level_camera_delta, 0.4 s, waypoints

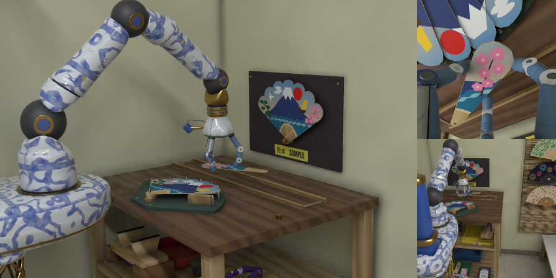R 22 392 1613, 2 100 2, 52 -3 85, 71, tips 0 -36 147, 41 25 146, -39 25 146. Base. Camera 473, -1 19 98, 100 3 0

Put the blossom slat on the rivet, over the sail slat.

R492496456502577501485t500504499i500498500m500498500 B500500500
